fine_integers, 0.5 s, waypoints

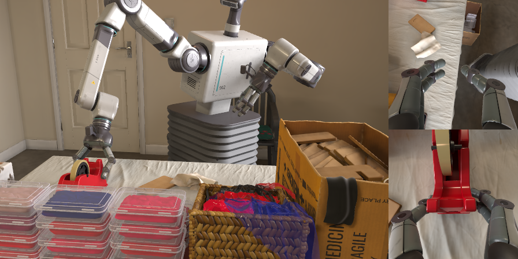R 285 -768 50, 41 -46 -79, -75 -67 0, 61, tips 0 -40 145, 12 37 146, -12 38 146. L 440 -291 219, -40 -43 -81, -77 64 5, 30, tips 0 24 145, 12 -23 146, -12 -23 147. Camera 1310 -1188 504, -75 60 -28, 63 78 1
28470,-76841,4956,25050,-11252,8619,6072,0,-4025,14479,1151,3698,14613,-1152,3815,14644,44048,-29142,21859,10987,-22933,2965,2957,0,2366,14499,1151,-2256,14612,-1152,-2347,14654

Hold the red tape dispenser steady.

32317,-82127,5051,23075,-13856,8018,4623,0,-857,13617,1152,1186,14023,-1152,1273,14056,44121,-29139,21827,10984,-22927,2960,3014,0,2364,14495,1152,-2288,14620,-1151,-2378,14633
